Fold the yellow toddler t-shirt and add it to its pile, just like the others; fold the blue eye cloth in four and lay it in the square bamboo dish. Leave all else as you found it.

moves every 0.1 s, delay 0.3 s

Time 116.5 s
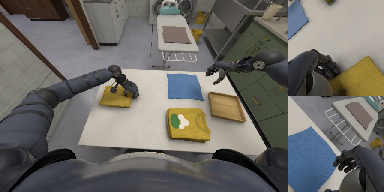C559 R599606342500600500480500598050t515514624i521579626m504579625r487580621l472582609e638557246 L477647338479598502403479509032t515477624i521429625m504429625r487431622l472429609e401586297 E500557

L498500499500500502500t501492498i500505499m500503499r500503500l500503500
L499500500500500502500t501483495i499510498m500506499r500503500l500503500
L499500500500500502500t502476491i499514496m500508498r500503500l500503500
L499500500500500503500t502481492i499511496m500507498r500503500l500503500
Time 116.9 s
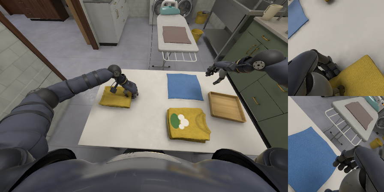C559 R599606342500600500480500598050t515514624i521579626m504579625r487580621l472582609e638557246 L476647338477597502403477509022t516470623i521434625m504432625r487435622l472433609e400586297 E500557

L499500500500500503500t501488495i500509497m500505499r500504500l500504500
L499500500500500503500t501490497i500508498
L499501500500500503500t501488495i500510497m500504499r500503500
L499501500500500503500t501488495i500511497m500505499r500503500l500502500
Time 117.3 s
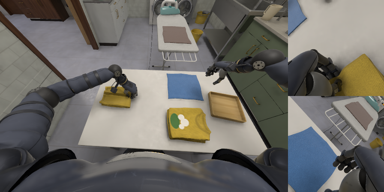C559 R599606342500600500480500598050t515514624i521579626m504579625r487580621l472582609e638557246 L475647338474597502404474509002t516457619i520441623m504439623r487438622l472436609e401586297 E500557

L498500500501500504500l500503500
L498500500501500505500t501487495r500502500
L499500500500500505500t501488495i499511497m501505499r500502500l500502500
Lt501489496i499510497m501504499
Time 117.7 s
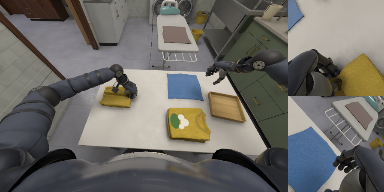C559 R599606342500600500480500598050t515514624i521579626m504579625r487580621l472582609e638557246 L475647338470595502405470509000t517456620i521441624m504441623r487442622l472440609e402585298 E500557

Lt500490496r500502500l500502500
Lt500491497i499509497r500502500
Lt501488496i499511497m500505499
Lt501487495i499511496
